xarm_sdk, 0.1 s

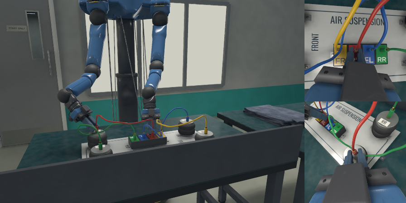R 571 -317 120, 48 57 -67, 77 -64 0, 19. L 618 -31 75, 57 -10 -81, -17 -98 0, 13. Base. Camera 1607 -362 499, -92 31 -24, 32 95 -1
right.set_servo_cartesian([570.6, -316.5, 120.5, 180.0, -47.7, 50.0])
right.set_gripper_position(171)
left.set_servo_cartesian([617.9, -31.4, 74.6, -179.9, -35.6, -10.1])
left.set_gripper_position(117)
base.move(0.0, 0.0, 0.0)

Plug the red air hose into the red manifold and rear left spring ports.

right.set_servo_cartesian([570.0, -316.1, 121.1, 180.1, -47.8, 50.0])
right.set_gripper_position(253)
left.set_servo_cartesian([617.5, -31.9, 74.3, -180.1, -35.5, -10.0])
left.set_gripper_position(0)
base.move(0.0, 0.1, 0.0)
